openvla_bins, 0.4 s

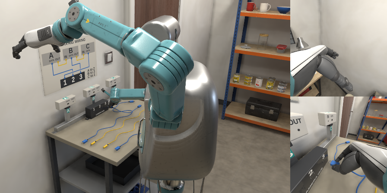R -232 65 1872, -50 62 60, 54 -32 78, 4, tips 16 32 124, 16 58 125, 6 45 62. L -332 -141 845, -37 31 88, 89 -15 43, 96, tips 15 12 123, 21 -106 124, 4 -106 125. Base. Camera 860, 2 -92 -39

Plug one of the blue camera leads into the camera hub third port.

123 127 132 129 129 129 0 127 126 129 127 130 129 128 128 128 128 128 128 128 128 128 255 128 128 128 128 128 128 128 128 128 128 128 128
